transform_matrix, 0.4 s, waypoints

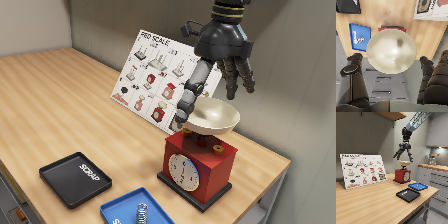R 622 -472 248, -1 1 -100, 91 -42 -1, 152, tips 0 -93 176, 30 125 157, 0 90 178, -30 125 157. Camera 72 -541 514, 84 25 -49, 34 -94 9
matrix: 0.417 0.909 -0.006 0.622 0.909 -0.417 0.005 -0.472 0.002 -0.008 -1.000 0.248; gripper: 0.152; thumb: 0.000 -0.093 0.176; index: 0.030 0.125 0.157; middle: 0.000 0.090 0.178; ring: -0.030 0.125 0.157

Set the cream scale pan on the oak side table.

matrix: 0.414 0.910 -0.004 0.623 0.910 -0.414 0.007 -0.471 0.005 -0.006 -1.000 0.228; gripper: 0.139; thumb: 0.000 -0.080 0.176; middle: 0.000 0.078 0.178
